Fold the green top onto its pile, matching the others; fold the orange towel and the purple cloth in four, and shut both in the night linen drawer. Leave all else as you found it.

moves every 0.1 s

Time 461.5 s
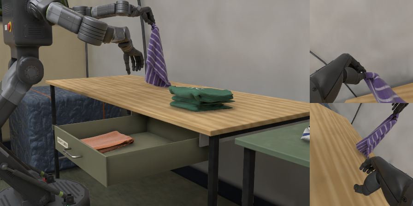C510 R472537699507598516538483591050t515514624i521579625m504580625r487580621l472582609e441490594 L497476768548573549450569447000t515460625i522448626m504456624r487453622l472451609e395463774

L485516512498499503500
R498499502 L484515512498499502500
R497499503 L482515512498500502500
R497498504 L481514512497501502500
R496498504 L481515512497501503500
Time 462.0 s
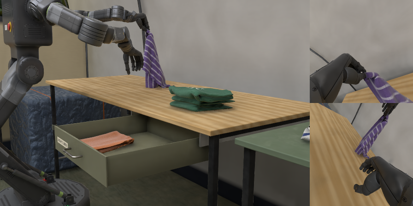C510 R471537700507598516538483591050t515514624i521579625m504580625r487580621l472582609e441491594 L489485773545577546447564445000t515460625i522448626m504456624r487453622l472451609e390469783

R496499504500501500500 L481514512498500502500
R496499504 L481515511498500502500
R497499503 L481514511498500502500
R497498503 L481515511497500503500
R497499504500501500500 L481515512497501503500
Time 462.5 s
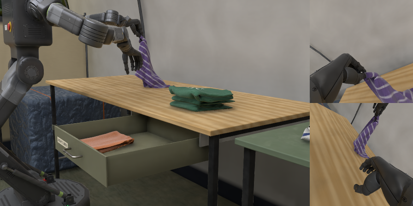C510 R470537702507598516539483591050t515514624i521579625m504580625r487580621l472582609e442492595 L479493779541580543444560442000t515460625i522448626m504456624r487453622l472451609e382473791

R497499504 L481514512498501502500
R496499504 L481514512498500502500
R496499504 L481514511497500502500
R496499504 L481515511497500503500
R497498503500501499500 L481515511498501503500e484504513
